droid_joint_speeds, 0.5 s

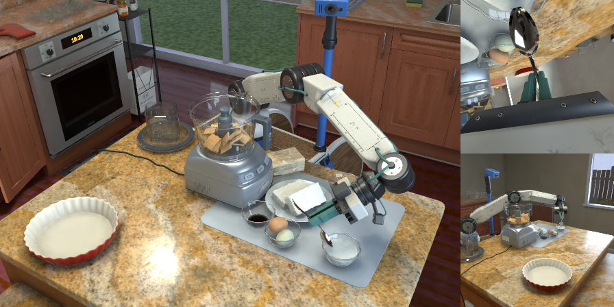R joints -64 56 47 -55 97 113, 725 570 1059, 63 -57 -53, 70 71 5, 7. Camera 1534 1024 1858, -62 -56 -55, -65 76 -3

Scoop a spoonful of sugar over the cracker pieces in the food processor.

[-0.01, 0.02, 0.06, 0.14, -0.11, 0.10, 1.00]
